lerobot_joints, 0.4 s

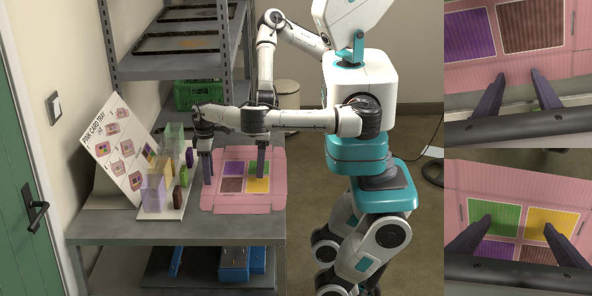R joints 124 3 -129 114 -73 46 -85, 364 -16 33, 10 1 -99, 1 100 1, 103. L joints 93 4 -108 60 102 -76 54, 548 18 14, 1 0 -100, 1 100 0, 51. Torso joints 322. Base. Camera 279 1680 1003, 11 -88 -46, -99 -9 -7
{"right_j1.pos": 124.1, "right_j2.pos": 2.8, "right_j3.pos": -129.3, "right_j4.pos": 113.9, "right_j5.pos": -73.0, "right_j6.pos": 46.4, "right_j7.pos": -85.3, "right_grip.pos": 80, "left_j1.pos": 93.4, "left_j2.pos": 4.1, "left_j3.pos": -107.9, "left_j4.pos": 60.4, "left_j5.pos": 101.7, "left_j6.pos": -76.3, "left_j7.pos": 54.1, "left_grip.pos": 40, "t1.pos": 321.8, "forward.pos": 0.0, "left.pos": 0.0, "turn_left.pos": 0.0}

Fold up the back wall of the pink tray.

{"right_j1.pos": 123.6, "right_j2.pos": 2.4, "right_j3.pos": -129.9, "right_j4.pos": 113.8, "right_j5.pos": -73.9, "right_j6.pos": 45.8, "right_j7.pos": -84.7, "right_grip.pos": 80, "left_j1.pos": 94.0, "left_j2.pos": 4.3, "left_j3.pos": -107.8, "left_j4.pos": 61.4, "left_j5.pos": 102.1, "left_j6.pos": -77.0, "left_j7.pos": 54.8, "left_grip.pos": 40, "t1.pos": 323.0, "forward.pos": 0.1, "left.pos": 0.0, "turn_left.pos": 0.0}
